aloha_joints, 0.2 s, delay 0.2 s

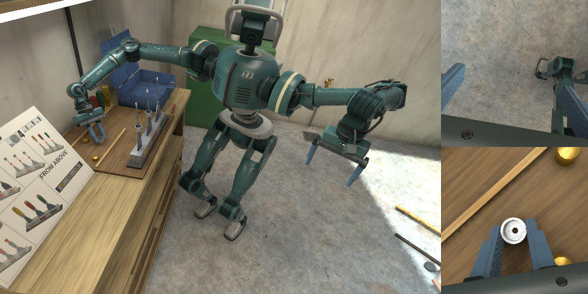R joints 94 59 -120 67 -44 68 -98, 503 -377 795, -1 50 -87, 100 1 -1, 27. L joints 26 112 -11 108 114 -98 12, 310 471 1043, 0 0 -100, 0 -100 0, 110. Torso joints 313. Base. Camera 937 474 1481, -68 -40 -61, -59 80 13
[0.453, 1.963, -0.199, 1.885, 1.997, -1.716, 0.217, 1.00, 1.641, 1.022, -2.095, 1.163, -0.771, 1.189, -1.716, 0.24, 0.313, 0.000, 0.000, 0.000]

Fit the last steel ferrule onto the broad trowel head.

[0.452, 1.963, -0.199, 1.885, 1.997, -1.716, 0.217, 1.00, 1.808, 1.073, -2.057, 1.227, -0.830, 1.339, -1.596, 0.00, 0.313, 0.000, 0.000, 0.000]
